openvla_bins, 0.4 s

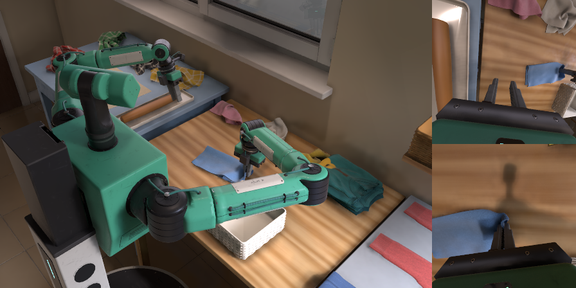R 120 109 1616, -6 76 65, 80 43 -43, 3. L -162 -190 1735, 24 84 49, 64 24 -73, 26. Base. Camera 1114, 0 -78 -62

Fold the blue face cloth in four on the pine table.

126 117 122 123 131 124 102 128 128 128 128 128 128 61 128 128 128
